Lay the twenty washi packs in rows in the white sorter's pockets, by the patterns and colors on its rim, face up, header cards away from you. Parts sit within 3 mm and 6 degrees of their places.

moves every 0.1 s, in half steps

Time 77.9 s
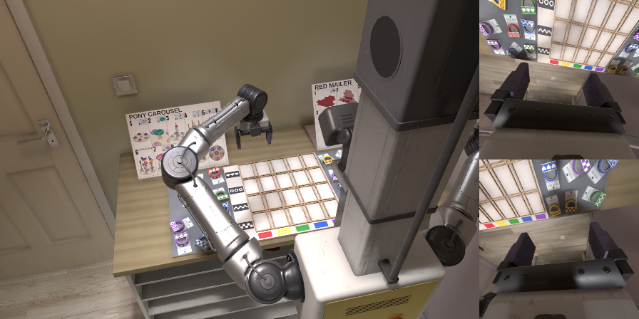C543 R602730499500600500598500520094e677696467 L502717499500600500598500520094e451685437

hold
R500498500 L500498500
R500492500e500492500 L500492500e500492500
R500484500e500484500 L500484500e500484500
R500478500e500478500 L500478500e500478500
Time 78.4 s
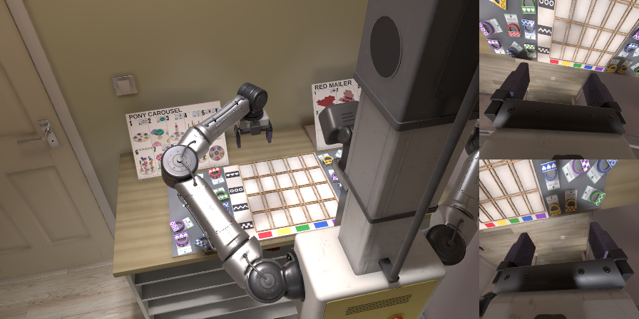C543 R602728499500600500598500520094e676694467 L502715499500600500598500520094e451683437

R500472500e500472500 L500472500e500472500
R500464500e500464500 L500466500e500464500
R500458500e500460500 L500458500e500460500
R500454500e498458501 L500452500e502458499
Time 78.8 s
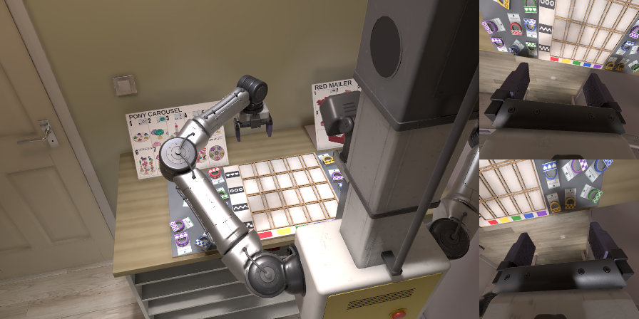C543 R602720499500600500598500520094e676687467 L502707499500600500598500520094e451676437

R500454500e498458501 L500452500e502458499
R500456500e498458501 L500456500e500460500
R500460500e500458500 L500462500e500460500
R500462500e500460500 L500462500e500460500
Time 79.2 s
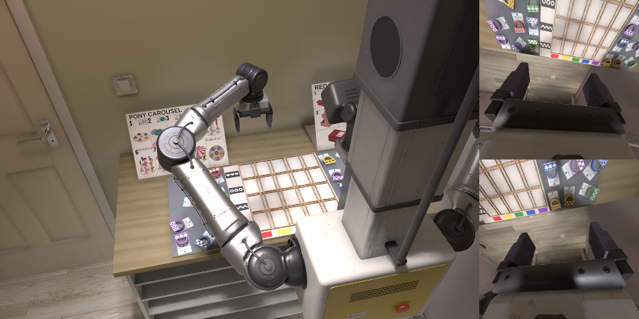C543 R602710499500600500598500520094e676678466 L502697499500600500598500520094e451666437

R500462500e500462500 L500460500e500460500
R500460500e500460500 L500460500e500460500
R500458500e500458500 L500458500e500460500
R500460500e500460500 L500460500e500460500
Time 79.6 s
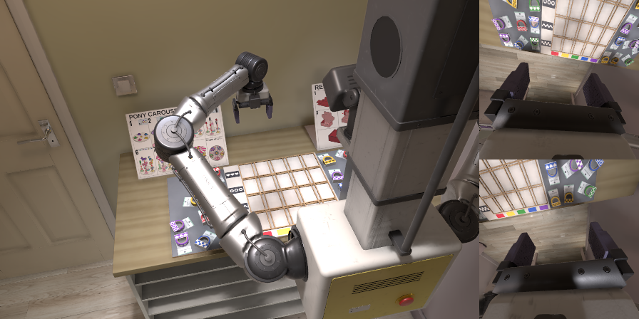C543 R602701499500600500598500520094e676669466 L502688499500600500598500520094e451658437

R500462500e500462500 L500464500e500462500
R500464500e500462500 L500464500e500462500
R500462500e500462500 L500462500e500462500
R500462500e500462500 L500462500e500462500
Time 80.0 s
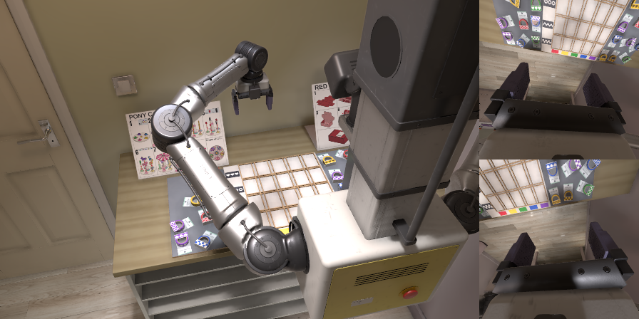C543 R602693499500600500598500520094e676660466 L502680499500600500598500520094e451649437

R500462500e500462500 L500462500e500462500
R500462500e500462500 L500462500e500462500
R500462500e500462500 L500462500e500462500
R500462500e500462500 L500462500e500462500
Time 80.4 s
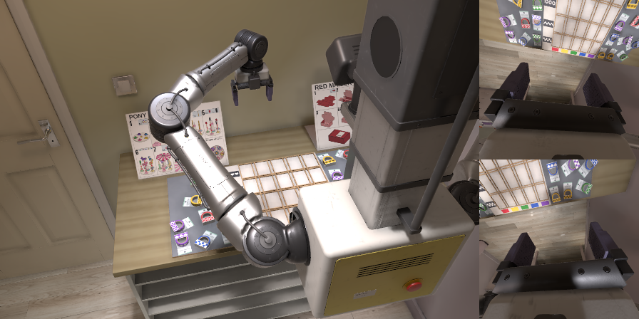C543 R602684499500600500598500520094e676652466 L502672499500600500598500520094e451641437

R500462500e500462500 L500462500e500462500
R500462500e500462500 L500462500e500462500
R500462500e500462500 L500462500e500462500
R500462500e500462500 L500462500e500462500
